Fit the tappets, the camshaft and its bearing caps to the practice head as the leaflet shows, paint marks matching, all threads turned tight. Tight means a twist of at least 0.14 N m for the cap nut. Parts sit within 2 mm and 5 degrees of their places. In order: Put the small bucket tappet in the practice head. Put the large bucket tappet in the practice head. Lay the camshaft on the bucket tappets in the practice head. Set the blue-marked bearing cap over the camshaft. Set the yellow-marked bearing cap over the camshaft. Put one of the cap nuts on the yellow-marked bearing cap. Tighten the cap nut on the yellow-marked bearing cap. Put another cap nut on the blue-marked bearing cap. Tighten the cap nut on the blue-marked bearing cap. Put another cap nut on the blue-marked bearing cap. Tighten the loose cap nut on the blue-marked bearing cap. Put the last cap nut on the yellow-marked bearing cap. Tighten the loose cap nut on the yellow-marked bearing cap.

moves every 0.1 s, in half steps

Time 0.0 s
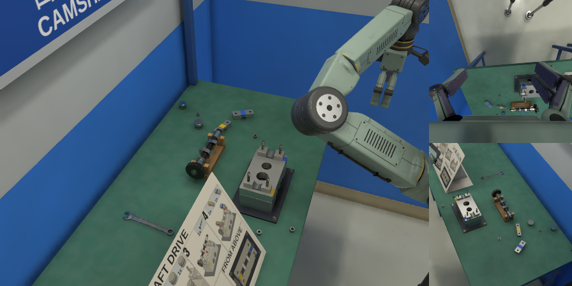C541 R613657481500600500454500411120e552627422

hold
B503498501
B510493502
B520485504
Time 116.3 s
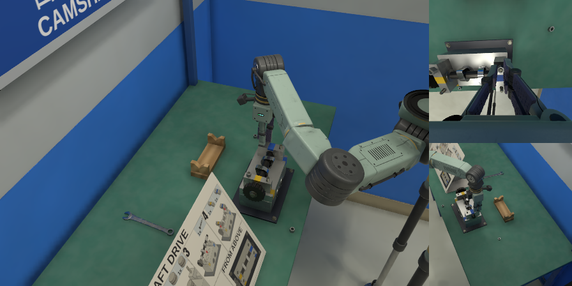C541 R532696481500600500551500586011e557650396

R500500500500616500500e502496499
R500500500500616500500
R500500500500618500500e502496499
R500500500500616500500
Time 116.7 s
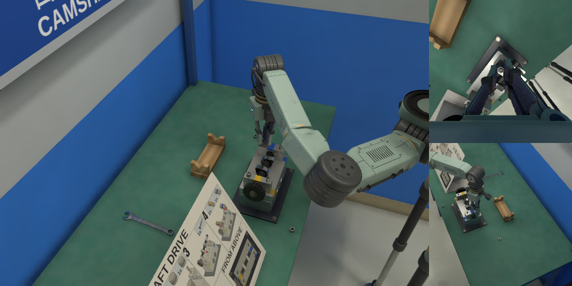C541 R532696481500600500598500518011e557650396

R500500500500616500500e500500500
R500500500500620500500e503492501
R500500500500618500500
R500500500500618500500e503490501
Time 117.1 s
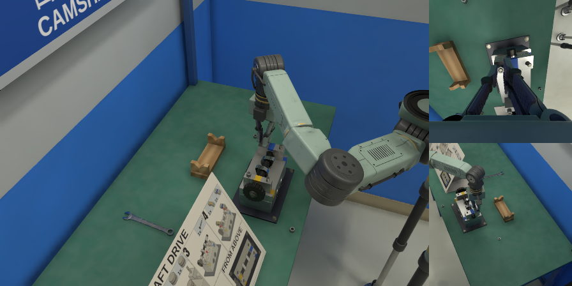C541 R532696481500600500578500437011e557650396

R500500500500616500500
R500500500500616500500e502496499
R500500500500616500500e502496499
R500500500500618500500
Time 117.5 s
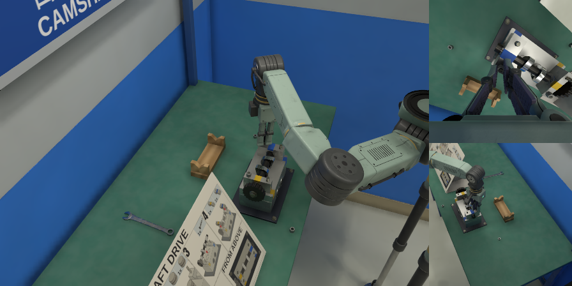C541 R532696481500600500505500400011e558649396

R500500500498620501500e501498497
R500500500500612500500e502494499
R502500499500594500500
R500500500500570500510
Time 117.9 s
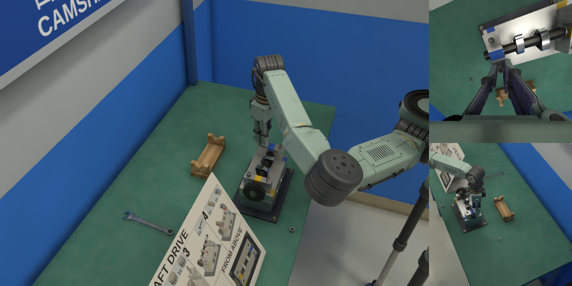C541 R532696481500600500431500427011e557651396

R500500500500538500508
hold
R500500500500502500500
hold
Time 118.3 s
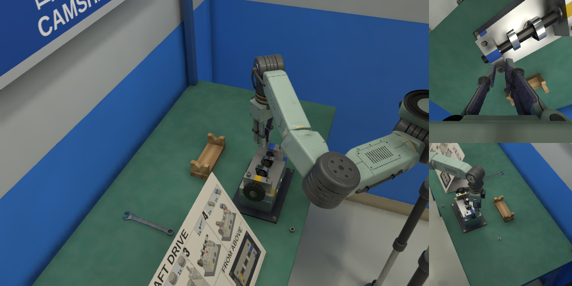C541 R532696481500600500420500440019e557652396

hold
R500500500500452500500
R499500498500406500500
R501500497500388500500
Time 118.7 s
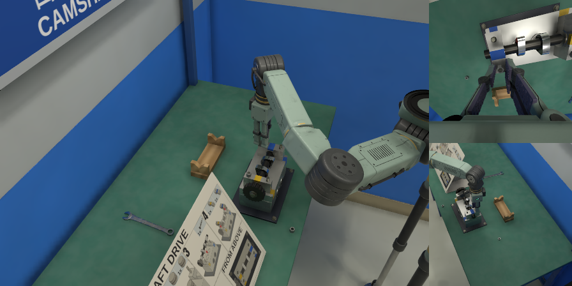C541 R532696481500600500452500412019e558649396

R500500500500386500500
R500500500500382500500
R500500500500384500500e517454501
R500500500501386502500
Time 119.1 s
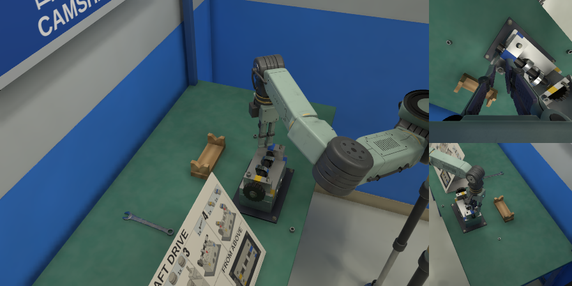C541 R532696481500600500535500406019e560641396

R500500500501386502500e506488501
R500500500500386500500
R500500500502386499500e498504501
R500498500500384500500e502498499
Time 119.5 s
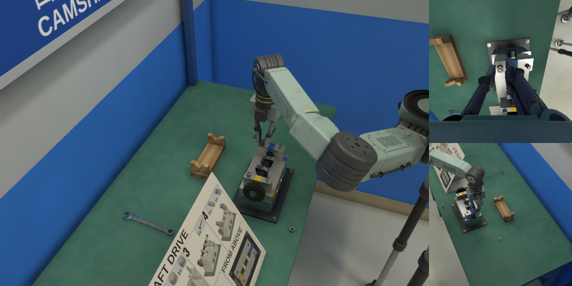C541 R532696481500600500589500454019e562638396

R500500500500386500500e496510498
R497500499500384500500e500498500
R500500500500386500500e498508497
R500500500500386500500e502498499
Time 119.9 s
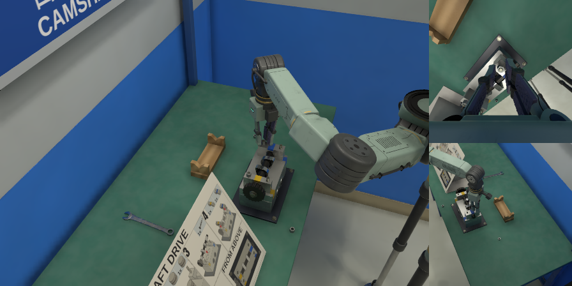C541 R532696481500600500589500545019e561639396

R500500500500384500500e502500499
R500500500500384500500e502496499
R500500500500384500500e499504498
R500500500500384500500e500500500
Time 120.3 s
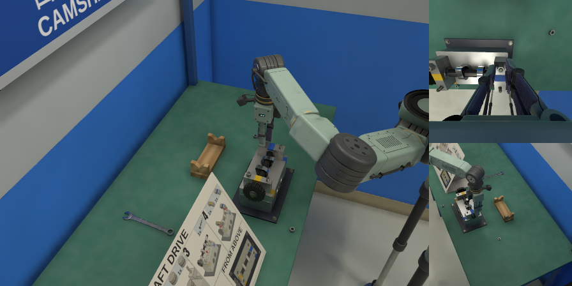C541 R532696481500600500536500593019e561639396

R500500500500384500500e503496501
R500500500500384500500e500500500
R502500499500384500500e500500500
R500500500500386500500e497506499
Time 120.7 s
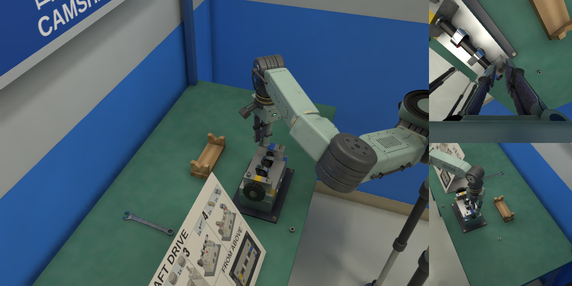C541 R532696481500600500445500584019e562639396

R500500500500386500500
R500500500500400500500e501496502
R500500500500422500481e496508501
R500500500500456500500
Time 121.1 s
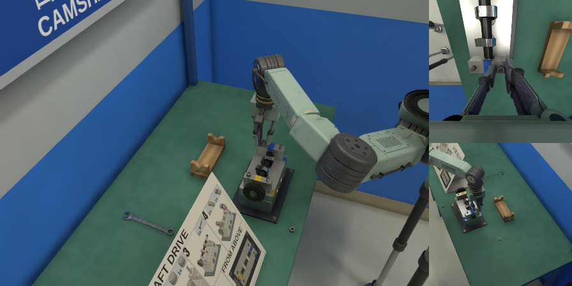C541 R532696481500600500406500533017e562639396

R500500500500482500500
R500500500500498500500
hold
hold
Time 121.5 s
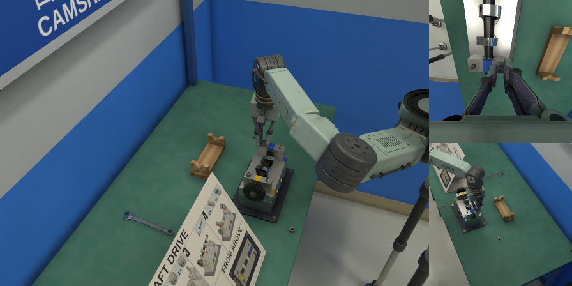C541 R532696481500600500405500530012e562638396

R502500499500548500500
R502500499500596500500e486540497
R502500499500618500500
R502500499500618500500
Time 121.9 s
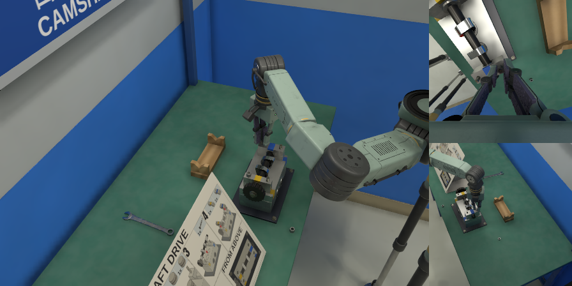C541 R532696481500600500434500575012e559645395

R502500499500618500500
R502500499500616500500e494520502
R502500499499620498500e497506502
R502500499497620499500
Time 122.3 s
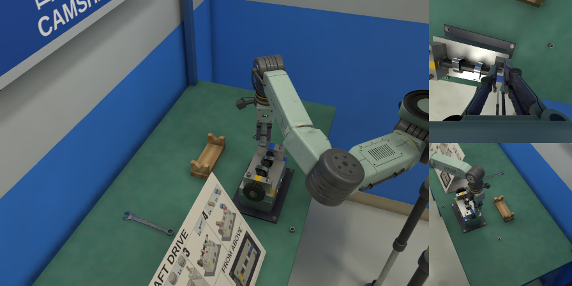C541 R532696481500600500524500597012e558649395

R501500497498616501500e502496499
R501500497500618500500
R501500497499618498500e500500500
R501500497499616498500e501494502
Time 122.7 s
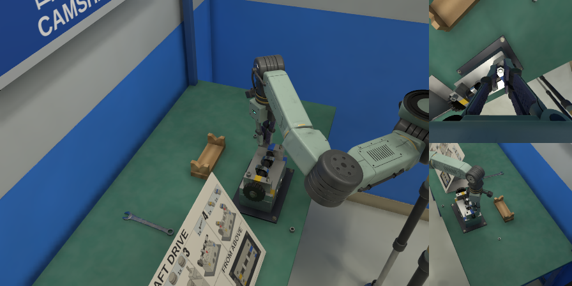C541 R532696481500600500588500547012e557650396

R501500497500618500500
R499500498498620501500e502494499
R499500498498618501500e501492502
R499500498498616501500e498502501
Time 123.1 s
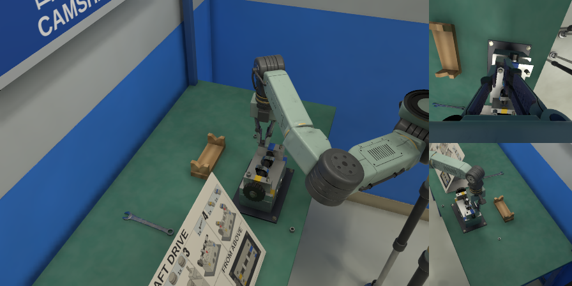C541 R532696481500600500593500464012e558649396

R499500498500618500500e502498499
R499500498500620500500
R499500498498616501500e501494502
R499500498498616501500e501494502
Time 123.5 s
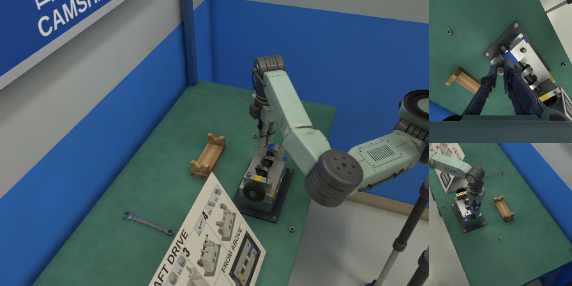C541 R532696481500600500532500405012e557650396

R500500500498616501500e498502501
R500500500500614500500e502496499
R500500500500616500500
R500500500500614500500
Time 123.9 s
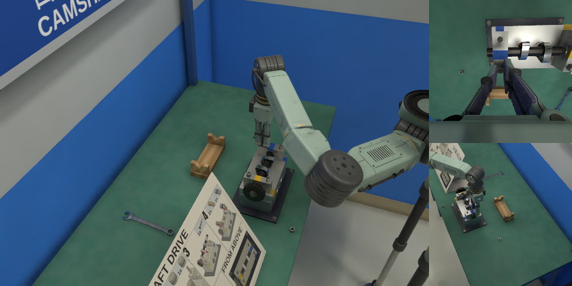C541 R532696481500600500450500413012e557650396

R500500500500596500500
R500500500500570500510
R500500500500540500507
hold
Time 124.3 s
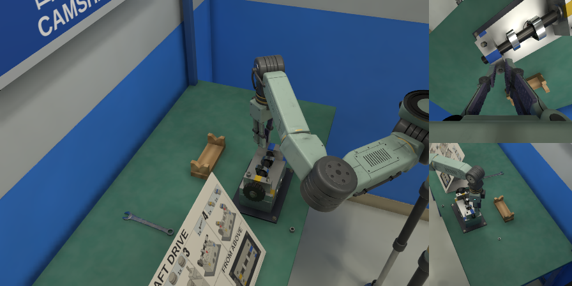C541 R532696481500600500419500442019e556655396

hold
R500500500500500500500
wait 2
R500500500500452500500e508476494
R500500500500406500500
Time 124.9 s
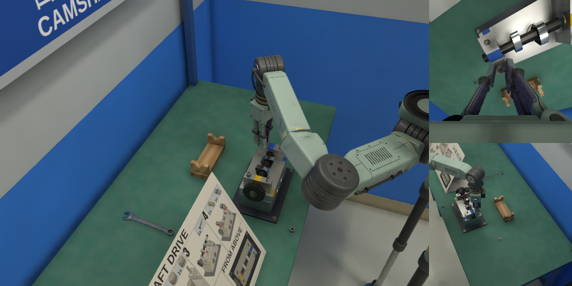C541 R532696481500600500434500425019e556653396

R500500500500386500500
R500500500500384500500
R500500500500384500500
R499500498500384500500
